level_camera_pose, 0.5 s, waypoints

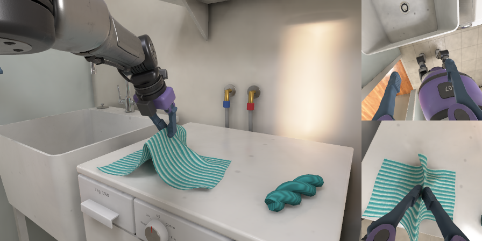R -35 176 602, 25 87 41, 85 0 -52, 2. L -563 21 743, 0 100 0, 81 0 -59, 100. Camera 273, -1 24 97, 100 2 0
R491544400525587541585500448002 L359505436500600500581500441100

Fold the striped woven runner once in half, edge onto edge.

R474522411526589538583500444005
